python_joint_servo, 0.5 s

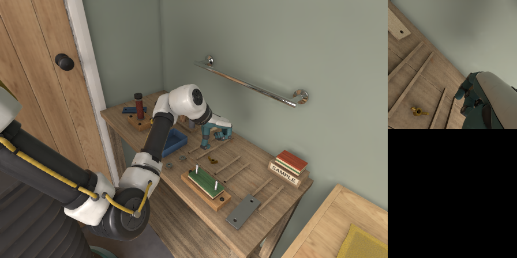R joints 12 29 103 0 -85 30, 467 -456 100, -9 -18 -98, 85 -52 2, 33, tips 15 13 109, 15 80 111, 6 43 74, -10 41 66, -21 39 59. Torso joints 331. Base. Camera -97 -553 572, 77 24 -59, 33 -94 4
arm.servo_j([0.214, 0.500, 1.802, -0.007, -1.491, 0.517])
arm.gripper.move(0.033)
arm.move_thumb(0.015, 0.013, 0.109)
arm.move_index(0.015, 0.080, 0.111)
arm.move_middle(0.006, 0.043, 0.074)
arm.move_ring(-0.010, 0.041, 0.066)
arm.move_little(-0.021, 0.039, 0.059)
torso.move(0.331)
base.move(0.000, 0.000, 0.000)

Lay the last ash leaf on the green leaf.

arm.servo_j([0.474, 0.371, 1.396, 0.077, -1.215, 0.546])
arm.gripper.move(0.034)
arm.move_middle(0.006, 0.043, 0.073)
arm.move_ring(-0.010, 0.040, 0.065)
